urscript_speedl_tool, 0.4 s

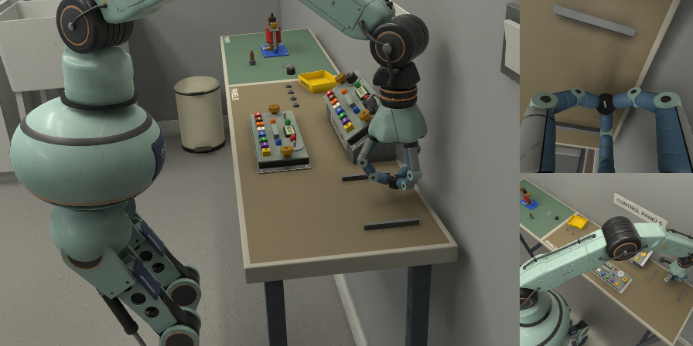R 202 513 990, 0 100 0, 98 0 -19, 19, tips 0 -18 132, 15 9 132, -14 8 132. Base. Camera 542, -3 43 90, 100 7 0

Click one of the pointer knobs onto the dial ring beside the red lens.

speedl(in_tool([0.027, -0.032, -0.052, 0.01, -0.01, 0.33]), a=5)
rq_move(248)
set_thumb([0.000, 0.000, 0.000])
set_index([0.000, 0.000, 0.000])
set_middle([0.000, 0.000, 0.000])
set_base([0.000, 0.000, 0.000])
